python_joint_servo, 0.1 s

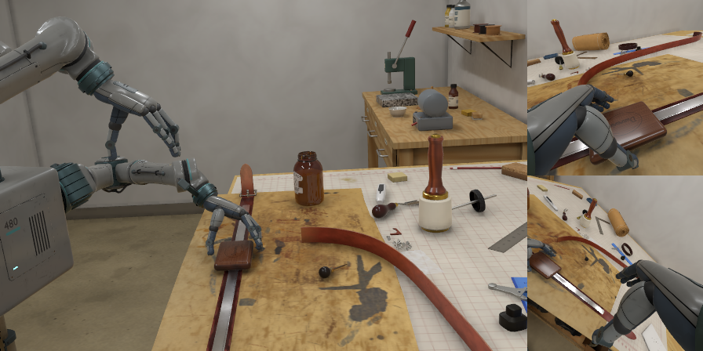R joints 146 33 85 96 83 100 -165, 433 0 344, 0 0 -100, 93 36 0, 93, tips 15 -10 122, 21 103 119, 4 105 123, -13 105 119, -28 101 98. L joints 117 112 65 138 -95 -58 76, 457 288 36, 21 -46 -86, -95 -32 -6, 93, tips 15 10 122, 21 -106 118, 3 -104 123, -13 -104 120, -28 -101 98. Torso joints 760. Camera 996 -878 581, -35 89 -28, 94 34 -8
right.servo_j([2.549, 0.569, 1.482, 1.677, 1.448, 1.747, -2.875])
right.gripper.move(0.093)
right.move_thumb(0.015, -0.010, 0.122)
right.move_index(0.021, 0.103, 0.119)
right.move_middle(0.004, 0.105, 0.123)
right.move_ring(-0.013, 0.105, 0.119)
right.move_little(-0.028, 0.101, 0.098)
left.servo_j([2.043, 1.947, 1.139, 2.406, -1.657, -1.014, 1.329])
left.gripper.move(0.093)
left.move_thumb(0.015, 0.010, 0.122)
left.move_index(0.021, -0.106, 0.118)
left.move_middle(0.003, -0.104, 0.123)
left.move_ring(-0.013, -0.104, 0.120)
left.move_little(-0.028, -0.101, 0.098)
torso.move(0.760)

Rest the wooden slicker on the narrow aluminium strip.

left.servo_j([2.054, 1.941, 1.167, 2.406, -1.617, -1.046, 1.336])
left.move_thumb(0.015, 0.009, 0.122)
left.move_index(0.021, -0.104, 0.120)
left.move_middle(0.004, -0.104, 0.123)
left.move_little(-0.027, -0.098, 0.100)
